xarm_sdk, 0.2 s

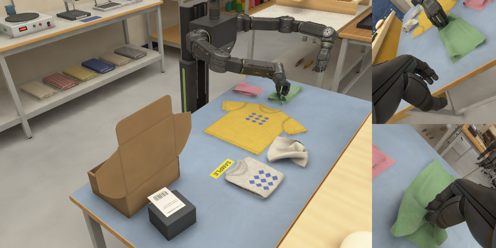R 544 -70 27, 0 0 -100, 0 100 0, 0, tips 11 31 104, 20 39 105, 4 41 105, -11 38 103, -23 40 92. L 629 227 92, 0 0 -100, -17 99 0, 35, tips 13 -15 105, 18 -63 106, 3 -63 105, -11 -64 102, -23 -65 92. Base. Camera 1201 -1581 882, -56 63 -55, 76 65 -4
right.set_servo_cartesian([544.2, -69.7, 26.7, -179.8, -0.2, -179.8])
right.set_gripper_position(0)
right.move_thumb(11.0, 30.8, 104.2)
right.move_index(19.6, 39.3, 104.6)
right.move_middle(4.2, 41.2, 105.3)
right.move_ring(-10.8, 37.9, 102.5)
right.move_little(-23.3, 39.7, 92.0)
left.set_servo_cartesian([629.3, 227.0, 92.4, -179.9, 0.0, -170.1])
left.set_gripper_position(373)
left.move_thumb(12.7, -15.2, 104.6)
left.move_index(17.5, -63.1, 105.6)
left.move_middle(3.5, -63.2, 105.3)
left.move_ring(-10.9, -63.9, 101.7)
left.move_little(-23.1, -65.3, 91.8)
base.move(0.0, 0.0, 0.0)

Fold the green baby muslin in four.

right.set_servo_cartesian([544.7, -60.4, 40.0, -179.9, -0.3, -179.8])
right.move_thumb(14.7, 48.6, 97.1)
right.move_index(16.7, 29.8, 100.6)
right.move_middle(4.2, 34.2, 102.3)
right.move_ring(-10.8, 37.8, 102.5)
right.move_little(-23.2, 39.7, 92.0)
left.set_servo_cartesian([629.2, 226.9, 92.2, -179.9, 0.0, -170.1])
left.set_gripper_position(378)
left.move_thumb(12.5, -14.4, 104.9)
left.move_index(17.5, -63.5, 105.4)
left.move_middle(3.0, -63.6, 105.2)
left.move_ring(-10.9, -63.4, 101.8)
left.move_little(-23.0, -65.4, 91.7)
